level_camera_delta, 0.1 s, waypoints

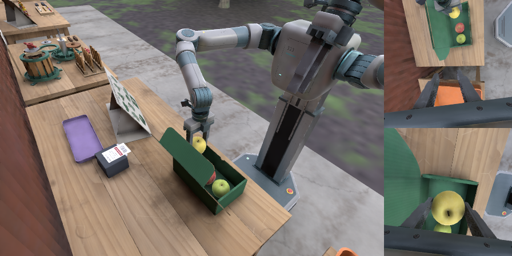R 57 703 684, 0 100 0, 78 0 63, 78. L 288 280 498, -27 94 -22, 73 35 59, 46. Base. Camera 868, 3 66 75, 100 -5 0

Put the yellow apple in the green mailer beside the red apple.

R500570500501500500494 L500501500500500500500 B499501500
